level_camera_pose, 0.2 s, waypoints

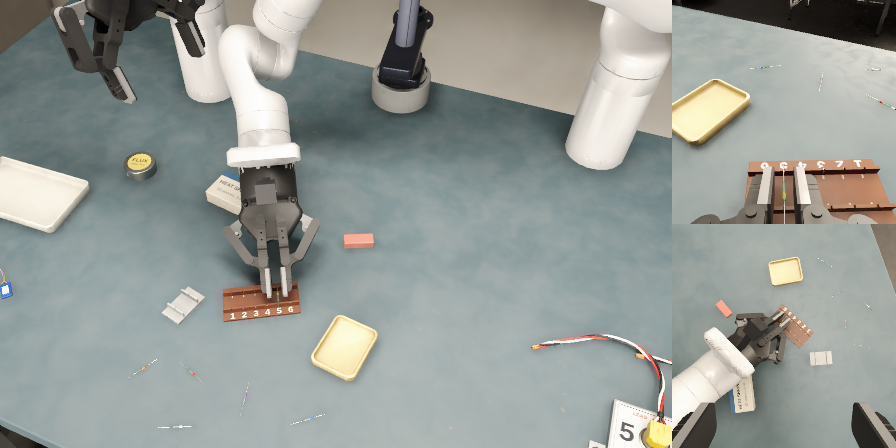R -181 383 537, 27 95 -18, -63 3 -78, 85. L -84 676 486, 9 53 -84, -99 1 -11, 13. Camera 704, -1 76 65, 100 1 0
R455596384527595482437503422085 L479669371509553416401501489013

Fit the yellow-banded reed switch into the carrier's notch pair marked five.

L479668371
